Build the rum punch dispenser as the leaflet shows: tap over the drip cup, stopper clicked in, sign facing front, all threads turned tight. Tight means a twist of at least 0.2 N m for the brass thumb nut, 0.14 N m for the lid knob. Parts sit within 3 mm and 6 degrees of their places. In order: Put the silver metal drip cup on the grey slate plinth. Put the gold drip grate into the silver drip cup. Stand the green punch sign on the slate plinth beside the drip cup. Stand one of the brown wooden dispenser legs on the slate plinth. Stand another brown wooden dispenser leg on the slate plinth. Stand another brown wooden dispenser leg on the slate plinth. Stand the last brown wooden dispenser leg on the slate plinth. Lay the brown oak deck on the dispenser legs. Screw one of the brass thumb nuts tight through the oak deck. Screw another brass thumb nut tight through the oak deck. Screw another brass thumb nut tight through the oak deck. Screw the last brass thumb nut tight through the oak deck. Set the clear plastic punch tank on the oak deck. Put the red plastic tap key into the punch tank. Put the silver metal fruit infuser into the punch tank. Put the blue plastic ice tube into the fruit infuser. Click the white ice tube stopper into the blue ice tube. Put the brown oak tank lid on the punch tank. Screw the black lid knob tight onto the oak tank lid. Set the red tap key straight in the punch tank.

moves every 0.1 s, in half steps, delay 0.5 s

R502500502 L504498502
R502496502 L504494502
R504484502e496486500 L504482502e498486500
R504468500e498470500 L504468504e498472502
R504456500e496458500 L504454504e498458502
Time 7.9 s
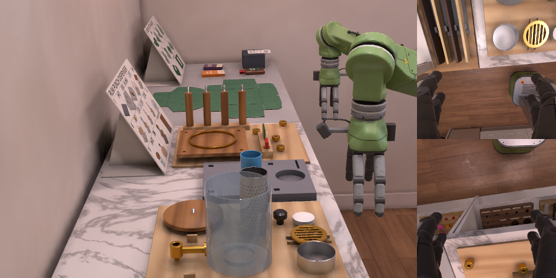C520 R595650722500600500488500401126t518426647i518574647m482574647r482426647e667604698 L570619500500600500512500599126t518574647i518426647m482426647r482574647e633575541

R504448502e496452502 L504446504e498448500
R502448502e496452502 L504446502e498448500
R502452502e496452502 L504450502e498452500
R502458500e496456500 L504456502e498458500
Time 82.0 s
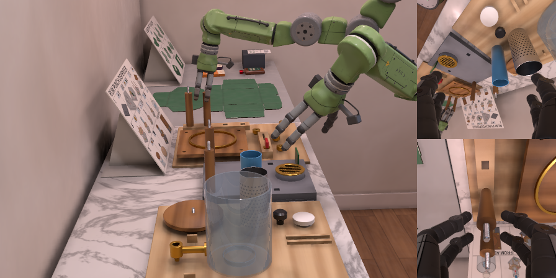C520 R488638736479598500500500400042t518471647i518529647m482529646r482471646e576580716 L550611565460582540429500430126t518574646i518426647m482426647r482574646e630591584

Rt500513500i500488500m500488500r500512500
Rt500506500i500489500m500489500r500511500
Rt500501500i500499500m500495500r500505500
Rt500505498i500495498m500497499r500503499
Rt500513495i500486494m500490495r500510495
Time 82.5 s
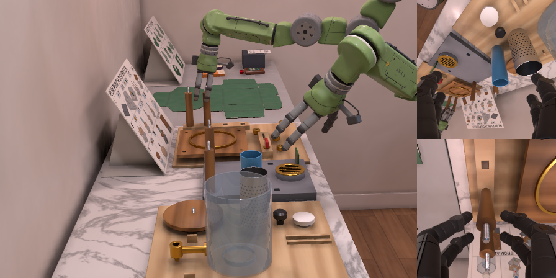C520 R488637736479598500500500400033t518476647i518525647m482525647r482475646e576580716 L550612565460582540429500430126t518574646i518426647m482426647r482574646e630591584

Rt500518492i500477490m500481491r500519491
R503496499t500519492i500474489m500480491r500520491
R503490499i500474489m500487494r500513494
R503484499
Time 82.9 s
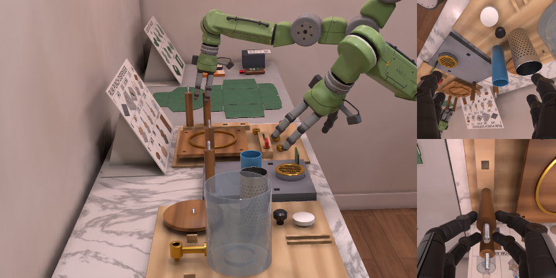C520 R488637736479598500500500400023t518481647i518520647m482515646r482485646e576580716 L550612565460582540429500430126t518574646i518426647m482426647r482574646e630591584

R504476501
R504470501
R503468499
R503470499
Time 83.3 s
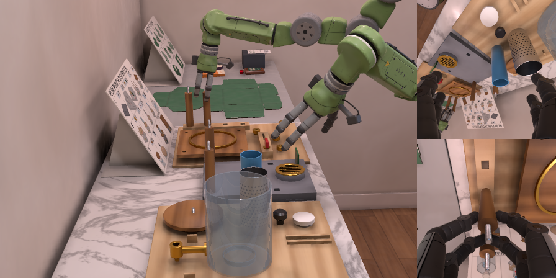C520 R488637736479598500500500400020t518484646i518520646m482506642r482494642e576580716 L550612565460582540429500430126t518574646i518426647m482426647r482574646e630591584

R503478499
R503488499
hold
hold
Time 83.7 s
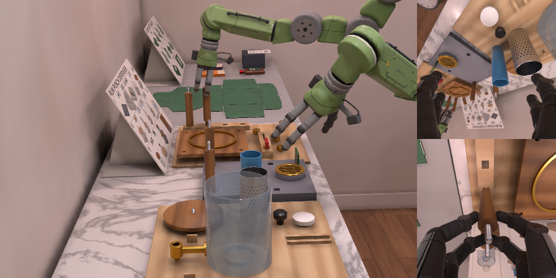C520 R488631736479598500500500400020t518484646i518520646m482506642r482494642e576577716 L550612565460582540429500430126t518574646i518426647m482426647r482574646e630591584

hold
R506494494
R511492483
R515486465
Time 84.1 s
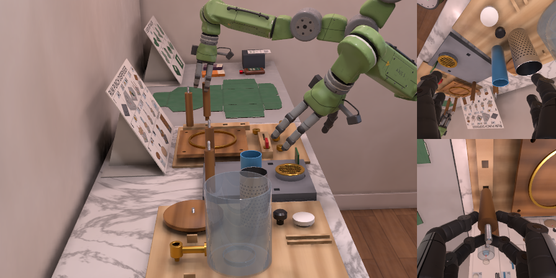C520 R488629736479598500500500400020t518484646i518520646m482506642r482494642e575576716 L550612565460582540429500430126t518574646i518426647m482426647r482574646e630591584

R521480448
R528476427
R534474410
R538474401
R539476397
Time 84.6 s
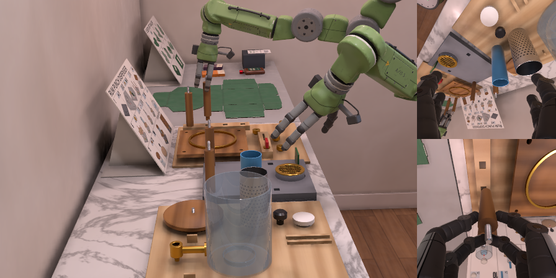C520 R489627732479598500500500400020t518484646i518520646m482506642r482494642e577576714 L550611565460582540429500430126t518574646i518426647m482426647r482574646e630591584

R540480395
R541482393
R541486392
R541490392
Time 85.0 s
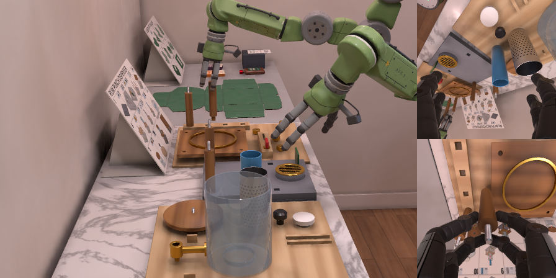C520 R497622712479598500500500400020t518484646i518520646m482506642r482494642e584578705 L550612564460582540429500430126t518574646i518426647m482426647r482574646e630591584

R541494393
R539496393
R541500393
R541502393496500499500
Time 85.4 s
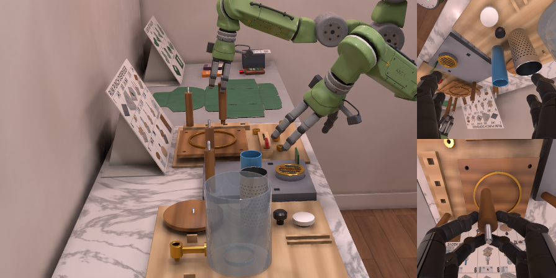C520 R504619691478598500500500400020t518484646i518520646m482506642r482494642e592578696 L550612564460582541429500430126t518574646i518426647m482426647r482574646e630591584

R541504393
R540508395
R540512395
R540514395
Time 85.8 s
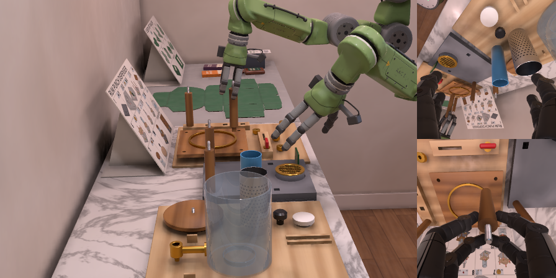C520 R513618665479598500500500400020t518484646i518520646m482506642r482494642e597577688 L550612564460582541429500430126t518574646i518426647m482426647r482574646e630591584

R540516395
R539520397
R537524403498500499500
R534524410
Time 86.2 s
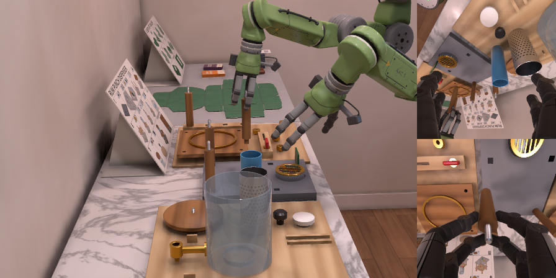C520 R521620642479598499500499400020t518484646i518520646m482506642r482494642e600577680 L550612564460582540429500430126t518574646i518426647m482426647r482574646e630591584

R531522420
R529522432
R523518449
R518514462i500473488
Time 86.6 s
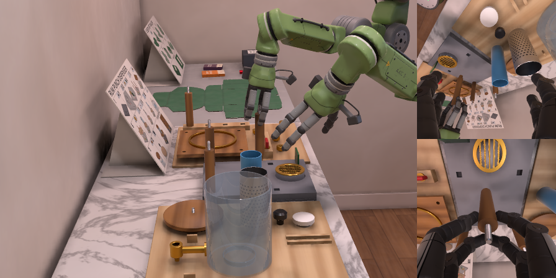C520 R528625622479598500500499400020t518484646i518520646m482506642r482494642e600576671 L550612564460582540429500430126t518574646i518426647m482426647r482574646e630591584

R511508474
R507506488
R504502495
hold
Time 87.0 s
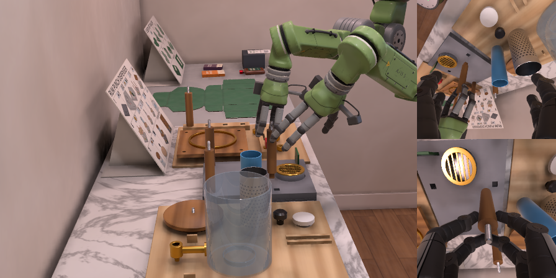C520 R533630607479598500500499400020t518484646i518520646m482506642r482494642e600576663 L550612564460582541429500430126t518574646i518426647m482426647r482574646e630591584

hold
hold
hold
hold
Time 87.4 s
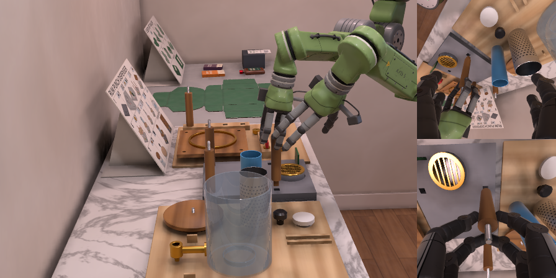C520 R535631602479598499500499400020t518484646i518520646m482506642r482494642e600576660 L550612564460582541429500430126t518574646i518426647m482426647r482574646e630591584

R502498507
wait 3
R503504503
R505512504e501516503 Le498498499
R505516504e501522503 Le498496499
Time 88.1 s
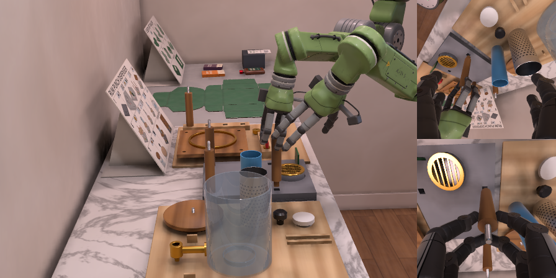C520 R535631603479598499500499400020t518484646i518520646m482506642r482494642e600576661 L550612564460582541429500430126t518574646i518426647m482426647r482574646e630591584

R503516503
R501518503
R501522504
R501516503
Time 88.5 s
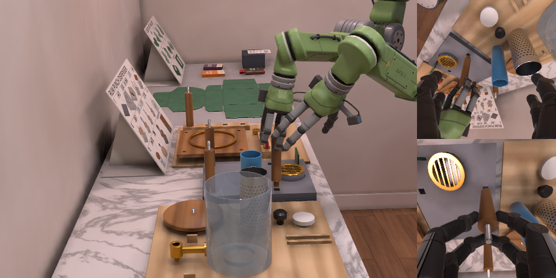C520 R535633603479598499500499400020t518484646i518520646m482506642r482494642e600578661 L550612564460582541429500430126t518574646i518426647m482426647r482574646e630590584

R501510503497500501500
hold
hold
hold
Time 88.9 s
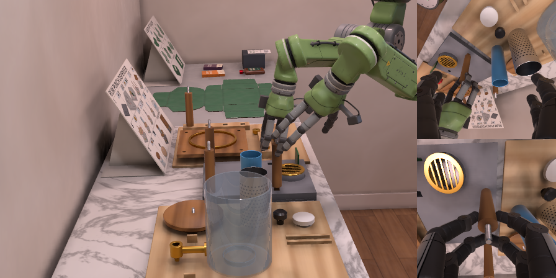C520 R535637603479598499500499400020t518484646i518520646m482506642r482494642e600581661 L550612564460582541429500430126t518574646i518426647m482426647r482574646e630590584

R501500503t500513495i500479492m500491496r500509496
R501502503t500504499i500493498m500497499r500503499
R503500503t500499500i500501500m500501500r500499500
R503500503t500499500i500501500m500501500r500499500
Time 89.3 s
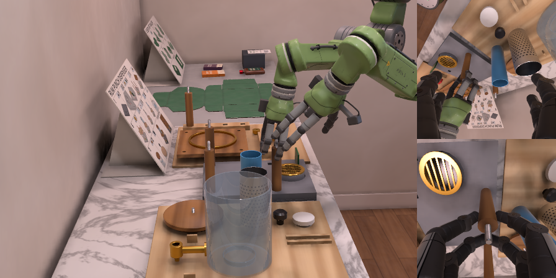C520 R535639603479598498500498400020t518484646i518520646m482506642r482494642e601582661 L550612564460582541429500430126t518574646i518426647m482426647r482574646e630590584

Rt500498500i500502500m500502500r500498500
Rt500498500i500502500m500502500r500498500
R501490503t500494500i500505500m500508501r500492501
R501478503t500490500i500509500m500517503r500483503
R501458503t500492500i500507500m500517503r500483503
R503444503i500503500m500513503r500487503
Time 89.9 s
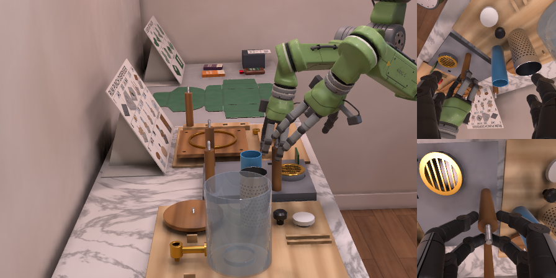C520 R535639603479598498500498400025t518481647i518522647m482508643r482492643e601582661 L550612564460582541429500430126t518574646i518426647m482426647r482574646e630590584

R503440503r500493502
R499448508m500504501r500496501
R491460524502502501500
R481474546
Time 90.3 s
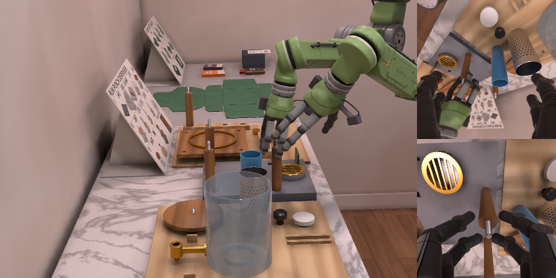C520 R535634603479598498500498400041t518472647i518529647m482521645r482479645e601580661 L550612564460582541429500430126t518574646i518426647m482426647r482574646e630590584

R469486569501502498500
R460492588
R455498601
R452500608
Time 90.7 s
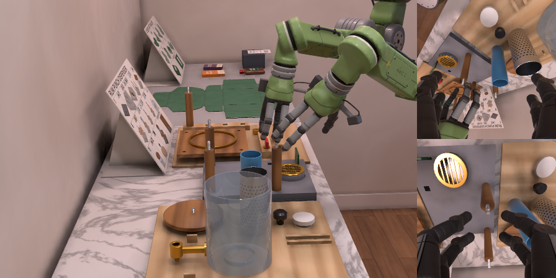C520 R534623606478598499499498400042t518471647i518530647m482528647r482472647e600575662 L550612564460582541429500430126t518574646i518426647m482426647r482574646e630590584

R452502610502502501500
R452502610
R452502608
R451500608
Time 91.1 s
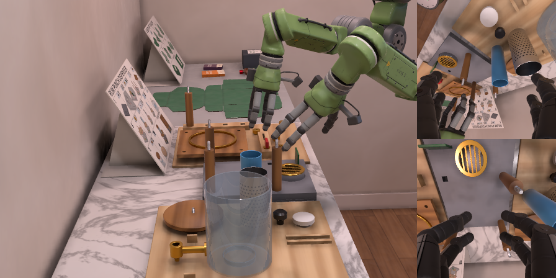C520 R526622622479598498499498400042t518471647i518530647m482528647r482472647e599576670 L550612564460582541429500430126t518574646i518426647m482426647r482574646e630590584

R451500608
R452498608
R452500610
R452498608
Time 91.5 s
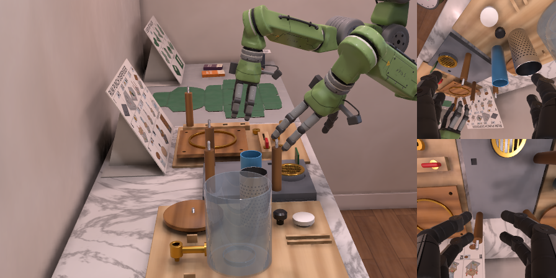C520 R514622649479598499498499400042t518471647i518530647m482528647r482471647e596578680 L550612564460582541429500430126t518574646i518426647m482426647r482574646e630590584

R452498608
R452496608501498503500
R452496608
R452496608
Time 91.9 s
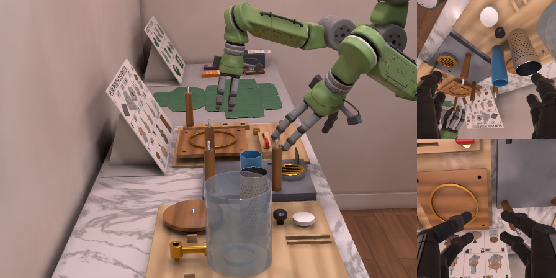C520 R504623669480598499498499400042t518471647i518530647m482528647r482471647e590578688 L550612564460582541429500430126t518574646i518426647m482426647r482574646e630590584

R451496608502500501500
R451496606
R452496604
R456496599
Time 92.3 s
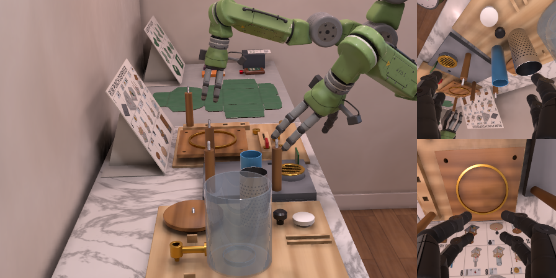C520 R492622695479598499499499400042t518471647i518529647m482528647r482471647e582576697 L550612564460582541429500430126t518574646i518426647m482426647r482574646e630590584

R462496588
R467496575
R473496558
R480496544501498503500
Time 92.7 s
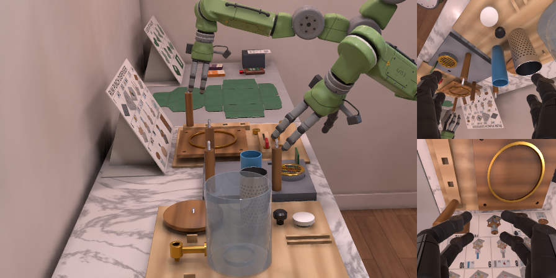C520 R483622715480598499499499400042t518471647i518529647m482528647r482471647e571571707 L550612564460582540429500430126t518574646i518426647m482426647r482574646e630590584

R487496529
R494496517
hold
R502498501
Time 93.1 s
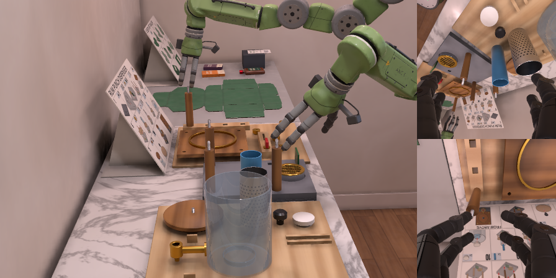C520 R475622732480598499499499400042t518471647i518529647m482528647r482471647e563564716 L550611565460582540429500430126t518574646i518426647m482426647r482574646e630590584

hold
hold
hold
hold
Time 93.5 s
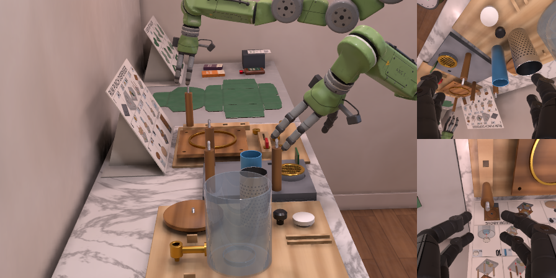C520 R472622737479598499500499400042t518471647i518529647m482528647r482471647e561561718 L550612565460582540429500430126t518574646i518426647m482426647r482574646e630590584

R503498497
R504498495
R506498496
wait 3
R503504499
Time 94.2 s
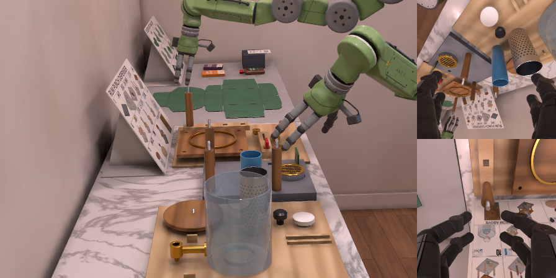C520 R472622737479598499500499400042t518471647i518529647m482528647r482471647e561562718 L550611565460582540429500430126t518574646i518426647m482426647r482574646e630590584

R503512499
R503526497502500501500
R505538498
R505544498
R503542499
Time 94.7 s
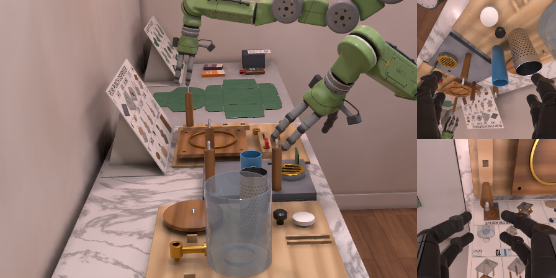C520 R472623736479598499500499400042t518471647i518529647m482528647r482471647e561562718 L550611565460582540429500430126t518574646i518426647m482426647r482574646e630590584

R503538499
R504528499
R504518499
R505512498
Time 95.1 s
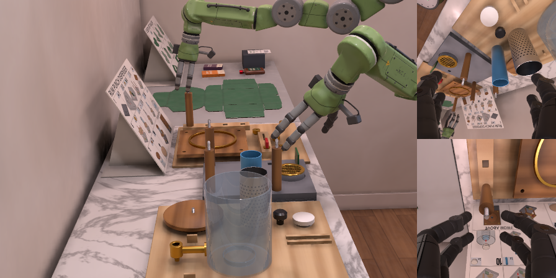C520 R472630736479598500500500400042t518471647i518529647m482528647r482471647e561566718 L550612565460582540429500430126t518574646i518426647m482426647r482574646e630590584

hold
R503500499
hold
R504498499
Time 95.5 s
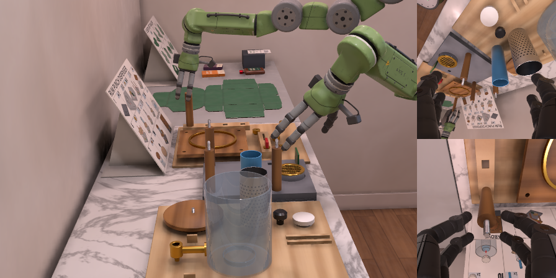C520 R472637736479598500500500400042t518471647i518529647m482528647r482471647e561569718 L550612565460582540429500430126t518574646i518426647m482426647r482574646e630590584

hold
hold
Rt500503500i500497500m500497500r500503500
Rt500509500i500491500m500491500r500509500
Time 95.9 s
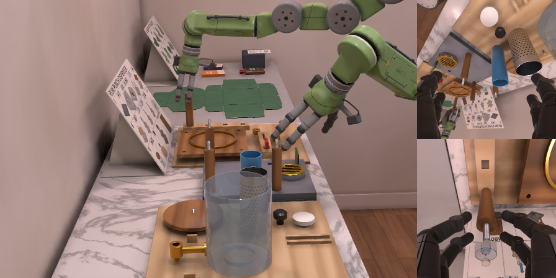C520 R472638736479598500500500400042t518471647i518529647m482528647r482471647e561569718 L550612565460582540429500430126t518574646i518426647m482426647r482574646e630590584

Rt500512500i500488500m500488500r500512500
Rt500511500i500487500m500488500r500512500
Rt500505499i500493498m500493498r500507498
Rt500509496i500486494m500487495r500513495
Rt500516492i500477489m500481490r500519490
